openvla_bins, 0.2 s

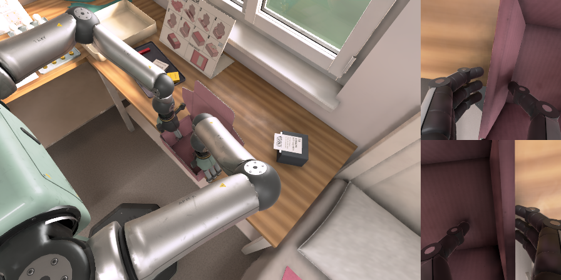R -20 117 958, 3 49 87, 65 65 -39, 69, tips 0 -43 145, 23 43 147, 0 44 147, -23 43 147. L -167 -29 1016, -2 42 91, 73 63 -27, 39, tips 0 36 146, 23 -20 144, 0 -21 144, -23 -21 144. Base. Camera 1696, 3 -49 -87

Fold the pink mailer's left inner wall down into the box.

128 128 128 128 128 128 162 128 128 127 128 128 128 128 128 128 128 128 128 128 128 128 128 128 128 39 128 128 128 128 134 126 128 134 127 128 134 127 128 128 128
